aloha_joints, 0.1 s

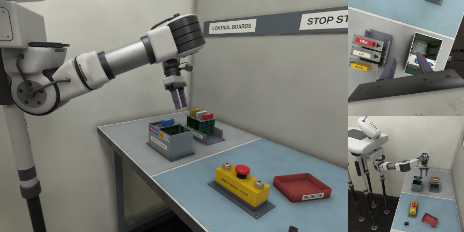R joints 13 112 -95 102 98 -99 129, 674 239 174, 20 -33 -92, -69 -72 10, 54. Torso joints 665. Base. Camera 383 -584 399, 29 91 -30, 96 -29 3
[0.232, 1.953, -1.661, 1.785, 1.708, -1.732, 2.254, 0.49, 0.665, 0.000, 0.000, 0.000]

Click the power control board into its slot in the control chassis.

[0.260, 1.873, -1.609, 1.660, 1.657, -1.668, 1.763, 0.26, 0.665, 0.000, 0.000, 0.000]
